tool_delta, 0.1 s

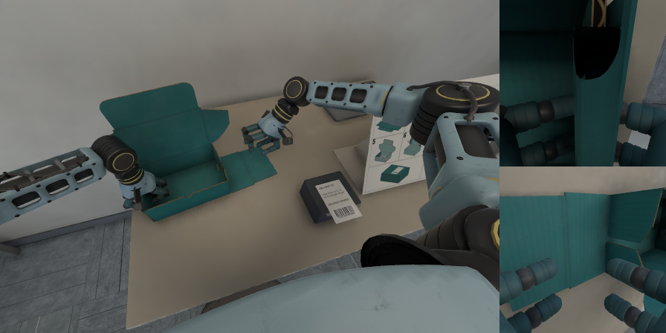R 10 492 415, -56 79 -25, -72 -61 -32, 39, tips 18 -28 112, 19 27 112, -19 27 112, -19 -27 112. L -303 560 272, -3 100 -2, -92 -4 -39, 3, tips 19 10 107, 19 -10 108, -19 -9 108, -19 10 107. Base. Head -20 54. Camera 566, 0 81 58, 100 0 0

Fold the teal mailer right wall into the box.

R502454498500499500499t500500500i500501500m500501500r500500500 L500500508500501500497t500492495i500512490m500512490r500487490
